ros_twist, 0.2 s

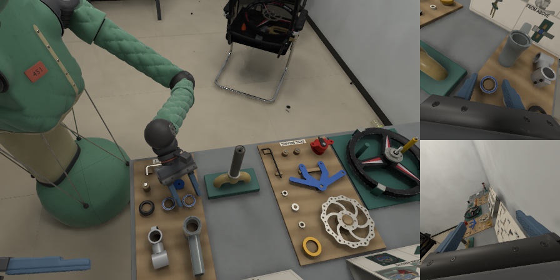R 699 -599 448, 91 33 -23, 30 -94 -16, 110. L 715 -259 33, 54 -50 -68, -68 -73 0, 54. Base. Camera 816 -568 772, -10 58 -81, 97 23 5

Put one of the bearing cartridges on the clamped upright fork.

right_twist: {linear: {x: 0.000, y: 0.000, z: 0.000}, angular: {x: 0.00, y: 0.00, z: 0.00}}
right_gripper: {position: 0.110}
left_twist: {linear: {x: 0.004, y: -0.002, z: -0.025}, angular: {x: -0.04, y: 0.01, z: 0.04}}
left_gripper: {position: 0.054}
cmd_vel: {linear: {x: 0.000, y: 0.000}, angular: {z: 0.00}}
